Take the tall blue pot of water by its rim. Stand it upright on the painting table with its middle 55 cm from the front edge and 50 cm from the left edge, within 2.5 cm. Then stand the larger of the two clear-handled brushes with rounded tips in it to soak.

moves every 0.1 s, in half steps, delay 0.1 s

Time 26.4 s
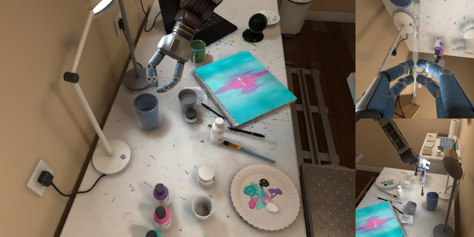C554 R477631377449558437586527456003t518492647i518512647m482510646r482491645e570526392

R440472505465516510500
R445472505469514512500
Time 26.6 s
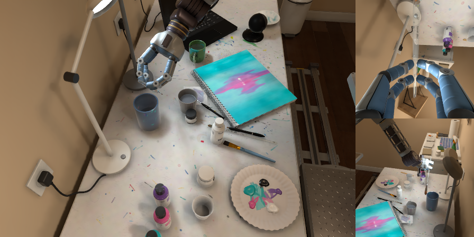C554 R470627378444548433582524448003t518492647i518512647m482510646r482491645e567530393

R456478504477510509500
R472486502485506506500
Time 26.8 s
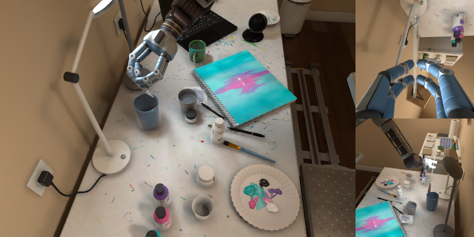C554 R465625378439540431579522443003t518492647i518512647m482510646r482491645e565533394

R486492500
R496500501497500502500
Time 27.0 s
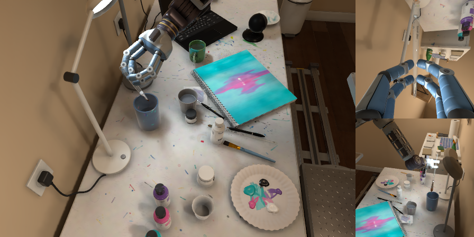C554 R463624378438537431578521441003t518492647i518512647m482510646r482491645e565534395

hold
hold
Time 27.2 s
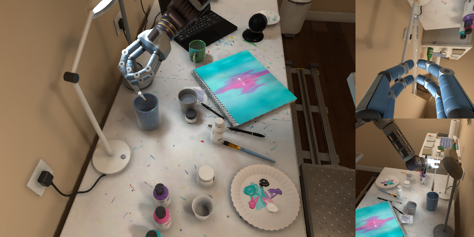C554 R463624378438537430578521442003t518492647i518512647m482510646r482491645e564534395

R497518502i500481491m500485494r500514494
R492542506
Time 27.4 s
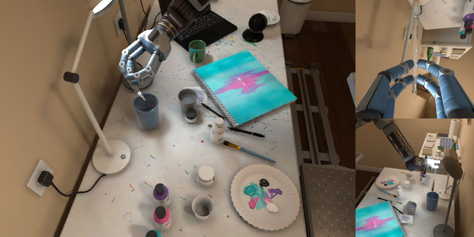C554 R463624378438536430578521442003t518492647i518512647m482510646r482491645e564535395

R490574514
R495592521
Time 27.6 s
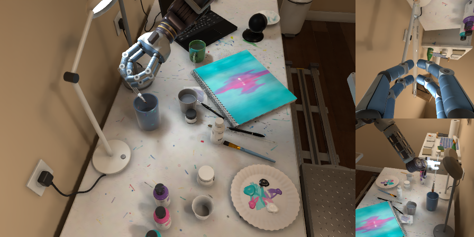C554 R462632380438537430578521442003t518492647i518512647m482510646r482491646e561540397

R501602529
R503598529
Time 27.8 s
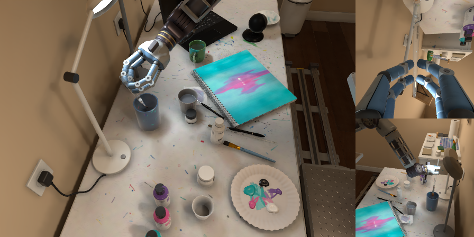C554 R462640382438537430578521442003t518492647i518512647m482510646r482491646e558548400

R503580525
R503558518
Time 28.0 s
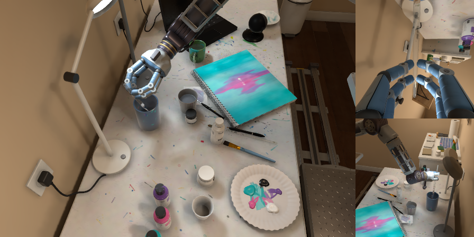C554 R462650385438536430578521442003t518492647i518512647m482510646r482491646e556556402

R502538513
R501526509
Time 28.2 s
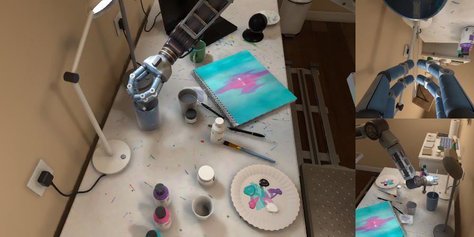C554 R463655386438536430578521442003t518492647i518512647m482510646r482491646e556559404

R501512504
R501504502
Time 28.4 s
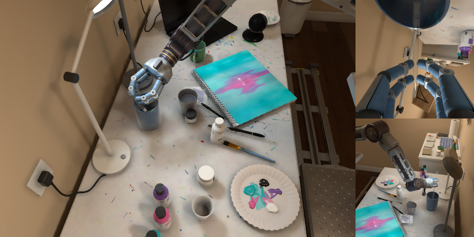C554 R463657387438536430578521442003t518492647i518512647m482510646r482491646e555561404

hold
hold
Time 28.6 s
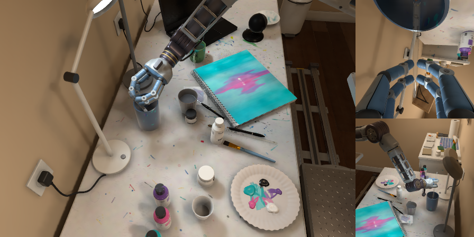C554 R463657387438536430578521442003t518492647i518512647m482510646r482491646e555561404

Rt500510496i500485494m500488495r500511496
Rt500503499i500495499m500496499r500504499
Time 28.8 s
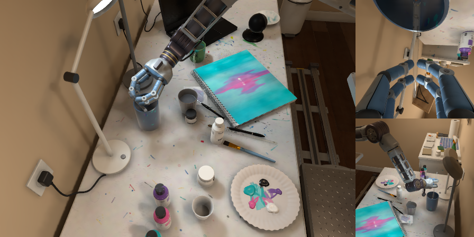C554 R463657387438536430578521442004t518492647i518512647m482510646r482491646e555561404

Rt500499500i500501500m500501500r500499500
hold
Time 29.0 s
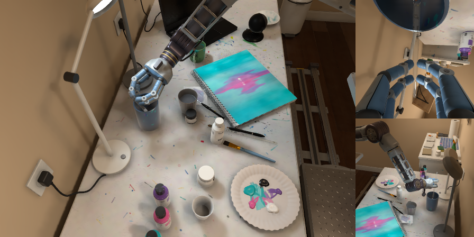C554 R463657387438536430578521442005t518491647i518513647m482510647r482490646e555561404

Rt500499499i500501499m500501499r500499499
hold
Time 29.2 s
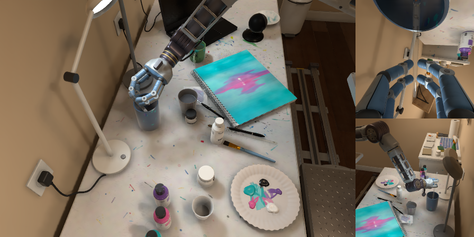C554 R463657387438536430578521442007t518490647i518514647m482512646r482489646e555561404

Rt500497500i500503500m500503500r500497500
Rt500492500i500506500m500507500r500493500
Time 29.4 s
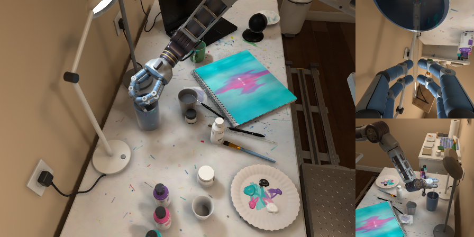C554 R463657387438536430578521442009t518490646i518514647m482512646r482489646e555561404

Rt500490500i500509500m500510500r500490500
Rt500492500i500506500m500507501r500492501
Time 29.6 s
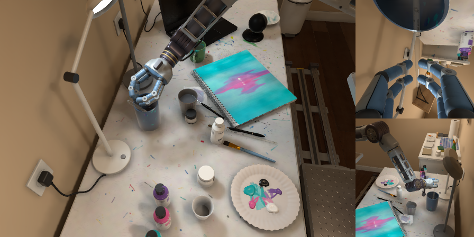C554 R463657387438536430578521442016t518485647i518517647m482516646r482485646e555561404

Ri500502500r500496501
hold
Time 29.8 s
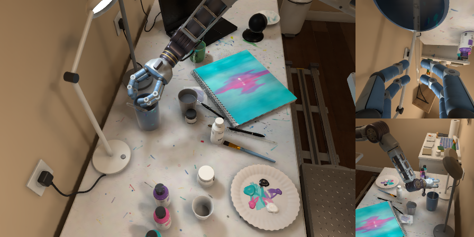C554 R463657387438536430578521442026t518480647i518522647m482521647r482479647e555561404

R501500502
R511494512
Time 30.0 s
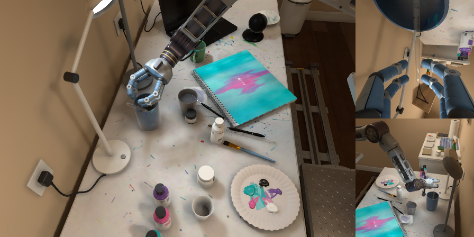C554 R463657387438536430578521442026t518479647i518521647m482521647r482479647e555561404

R523486526
R539476541
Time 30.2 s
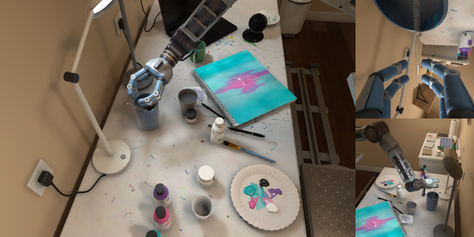C554 R465656390438536430578521441026t518479647i518521647m482521647r482479647e557559406

R551472552
R565464557
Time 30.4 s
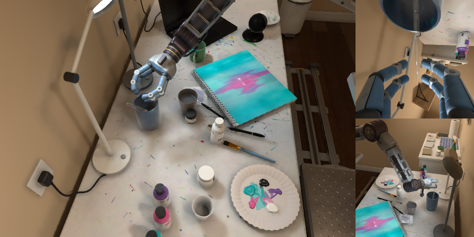C554 R470653395438536431578521441026t518479647i518521647m482521647r482479647e560555409

R569464557
R569462549
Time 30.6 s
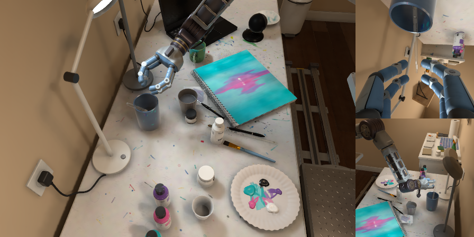C554 R477649401438536431578521441026t518479647i518521647m482521647r482479647e564550413

R563468541
R548476530
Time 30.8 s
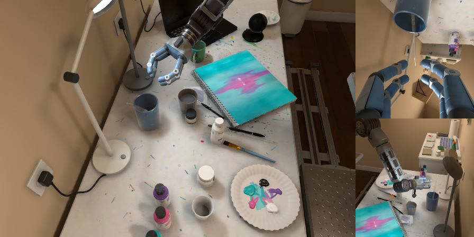C554 R484645405438536431578521441026t518479647i518521647m482521647r482479647e569546416

R531484520
R514492510
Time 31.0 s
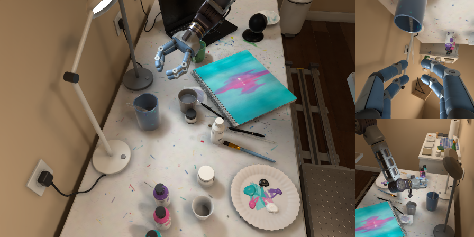C554 R488644407438536431578521441026t518479647i518521647m482521647r482479647e571544417

hold
hold
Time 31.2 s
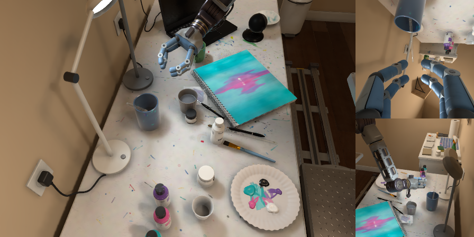C554 R488643408438536430578521441026t518479647i518521647m482521647r482479647e571543417

R500500500
hold
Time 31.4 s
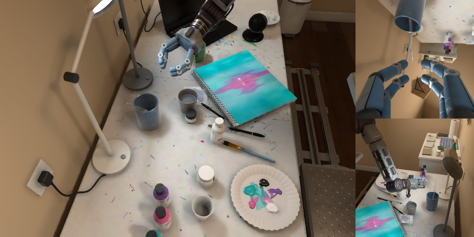C554 R488643408438536430578521441026t518479647i518521647m482521647r482479647e571543417

hold
hold
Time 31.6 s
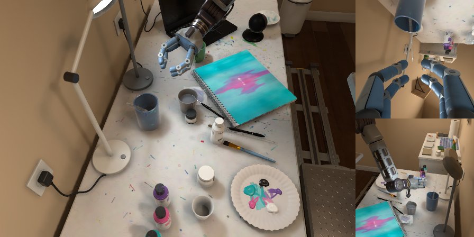C554 R488643408438536430578521441026t518479647i518521647m482521647r482479647e571543417

hold
hold
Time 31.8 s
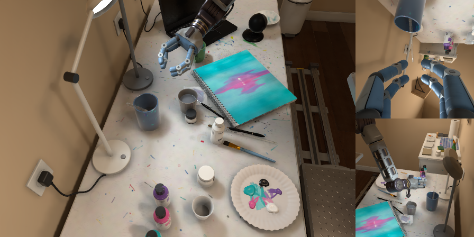C554 R488643408438536430578521441026t518479647i518521647m482521647r482479647e571543417

hold
hold
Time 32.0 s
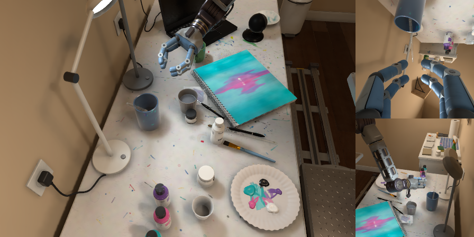C554 R488643408438536430578521441026t518479647i518521647m482521647r482479647e571543417

hold
hold
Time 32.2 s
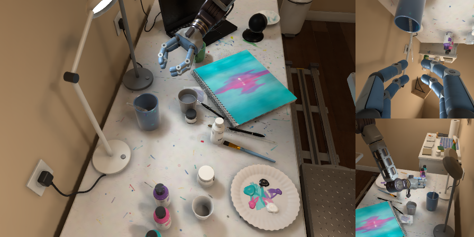C554 R488643408438536430578521441026t518479647i518521647m482521647r482479647e571543417

hold
hold
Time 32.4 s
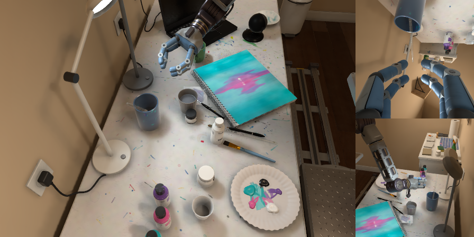C554 R488643408438536430578521441026t518479647i518521647m482521647r482479647e571543417

hold
hold
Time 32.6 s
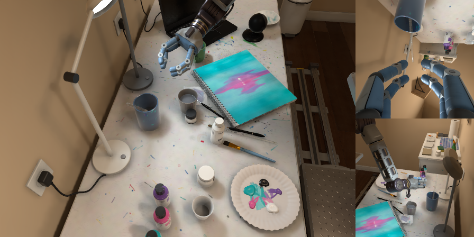C554 R488643408438536430578521441026t518479647i518521647m482521647r482479647e571543417

done
